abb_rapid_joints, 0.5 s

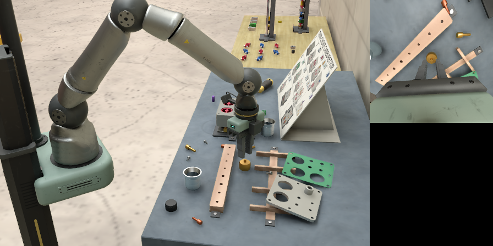R joints 44 32 12 97 -8 52 46, 475 -311 60, 0 0 -100, 96 26 0, 22. Torso joints 477. Base. Camera -150 -1234 746, 37 80 -47, 90 -44 -4
MoveAbsJ [44.3,32.3,11.9,97.3,-8.2,51.5,45.6], vmax, fine, tool0;
g_MoveTo 22.0;
Set_torso [477.3];
Set_base [0.0,0.0,0.0];

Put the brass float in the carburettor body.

MoveAbsJ [44.1,33.5,11.5,97.6,-8.4,50.0,45.8], vmax, fine, tool0;
Set_base [-0.1,-0.1,0.0];
